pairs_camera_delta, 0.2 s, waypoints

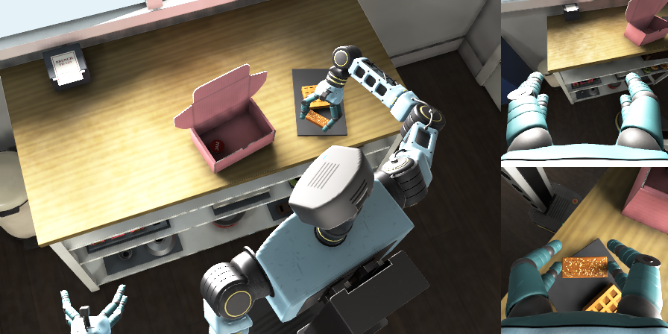R 204 -146 1770, -34 78 53, -85 -50 19, 62, tips 19 -39 131, 19 39 131, -19 42 131, -19 -42 131. L -369 310 1348, -15 -55 82, 99 -7 13, 112, tips 19 66 131, 19 -66 131, -19 -66 131, -19 66 131. Base. Camera 1600, 5 -42 -91

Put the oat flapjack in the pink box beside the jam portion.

R: position x=-1 y=-1 z=-12 rotation rx=-0.3 ry=-0.5 rz=+0.0 grip=+1 thumb thumb_x=+0 thumb_y=-1 thumb_z=+1 index index_x=+0 index_y=+0 index_z=+0 middle middle_x=+0 middle_y=-7 middle_z=+0 ring ring_x=+0 ring_y=+7 ring_z=+0 | L: position x=-1 y=+0 z=+0 rotation rx=+0.1 ry=+0.0 rz=+0.0 | base forward=+0 left=+1 turn_left=+0.0
